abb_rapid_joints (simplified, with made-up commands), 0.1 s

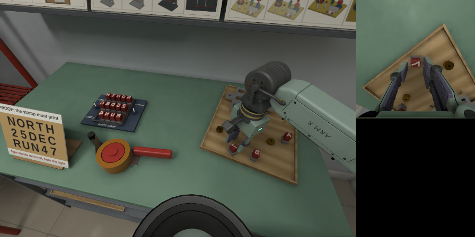R joints 85 96 -77 131 -77 97 -81, 558 -111 873, 0 0 -100, 78 63 0, 34. Torso joints 610. Base. Head 12 49. Camera 232 16 1335, 64 14 -76, 21 -98 0
MoveAbsJ [84.5,95.5,-76.5,131.1,-76.9,96.7,-81.2], v10, fine, tool0;
g_MoveTo 34.0;
Set_torso [609.6];
Set_base [0.0,0.0,0.0];
Set_head [12.0,49.5];

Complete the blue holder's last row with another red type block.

MoveAbsJ [84.6,94.2,-79.0,131.8,-79.4,95.6,-82.3], v100, fine, tool0;
